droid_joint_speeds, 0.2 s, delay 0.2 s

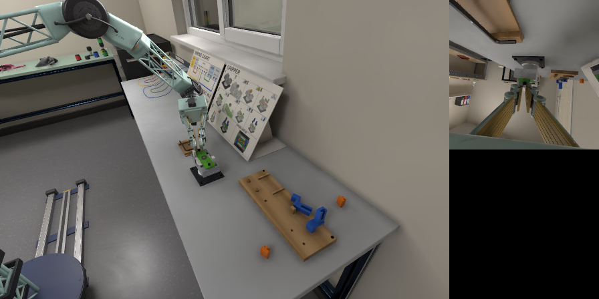R joints -12 79 63 -57 96 -32, 880 -104 96, -29 -92 -25, 95 -31 1, 8. Torso joints 167. Base. Camera 696 -780 557, 32 75 -58, 89 -45 -8

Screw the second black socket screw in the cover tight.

[0.00, 0.00, 0.00, 0.00, 0.00, 0.00, 0.87, 0.000, 0.000, 0.000, 0.00]
